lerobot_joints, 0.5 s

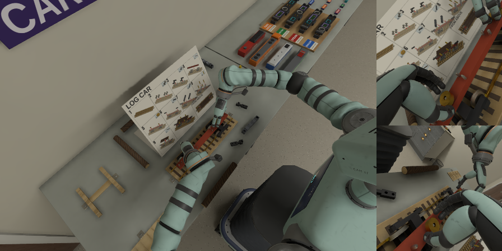R joints 63 45 -43 88 132 -95 -29, 492 -98 937, -1 8 -100, -25 97 8, 33, tips 12 16 104, 20 62 105, 5 62 105. L joints 65 56 -58 122 66 -86 86, 493 103 937, 8 -3 -100, -94 34 -9, 32, tips 13 -18 104, 20 -62 105, 5 -62 105. Torso joints 234. Base. Camera 269 315 1711, 35 -35 -87, -76 -65 -4
{"right_j1.pos": 63.1, "right_j2.pos": 45.1, "right_j3.pos": -42.7, "right_j4.pos": 88.3, "right_j5.pos": 131.9, "right_j6.pos": -94.8, "right_j7.pos": -29.2, "right_grip.pos": 41, "right_thumb_x.pos": 12.2, "right_thumb_y.pos": 16.4, "right_thumb_z.pos": 104.4, "right_index_x.pos": 20.0, "right_index_y.pos": 62.0, "right_index_z.pos": 105.0, "right_middle_x.pos": 4.9, "right_middle_y.pos": 62.4, "right_middle_z.pos": 105.1, "left_j1.pos": 65.2, "left_j2.pos": 55.7, "left_j3.pos": -57.8, "left_j4.pos": 122.5, "left_j5.pos": 66.5, "left_j6.pos": -85.9, "left_j7.pos": 86.2, "left_grip.pos": 39, "left_thumb_x.pos": 12.8, "left_thumb_y.pos": -17.6, "left_thumb_z.pos": 104.0, "left_index_x.pos": 20.0, "left_index_y.pos": -62.0, "left_index_z.pos": 105.2, "left_middle_x.pos": 5.4, "left_middle_y.pos": -61.6, "left_middle_z.pos": 105.4, "t1.pos": 233.6, "forward.pos": 0.0, "left.pos": 0.0, "turn_left.pos": 0.0}

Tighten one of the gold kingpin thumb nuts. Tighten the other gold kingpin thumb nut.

{"right_j1.pos": 75.6, "right_j2.pos": 35.0, "right_j3.pos": -52.7, "right_j4.pos": 66.7, "right_j5.pos": 157.9, "right_j6.pos": -129.4, "right_j7.pos": -49.6, "right_grip.pos": 23, "right_thumb_x.pos": 12.4, "right_thumb_y.pos": 24.2, "right_thumb_z.pos": 104.4, "right_index_x.pos": 20.0, "right_index_y.pos": 54.9, "right_index_z.pos": 105.0, "right_middle_x.pos": 4.9, "right_middle_y.pos": 53.6, "right_middle_z.pos": 105.1, "left_j1.pos": 74.5, "left_j2.pos": 43.5, "left_j3.pos": -65.9, "left_j4.pos": 117.8, "left_j5.pos": 86.1, "left_j6.pos": -132.0, "left_j7.pos": 149.3, "left_grip.pos": 27, "left_thumb_x.pos": 12.8, "left_thumb_y.pos": -21.2, "left_thumb_z.pos": 104.7, "left_index_x.pos": 19.0, "left_index_y.pos": -57.9, "left_index_z.pos": 105.2, "left_middle_x.pos": 5.4, "left_middle_y.pos": -56.4, "left_middle_z.pos": 105.4, "t1.pos": 233.6, "forward.pos": 0.0, "left.pos": 0.1, "turn_left.pos": 0.0}
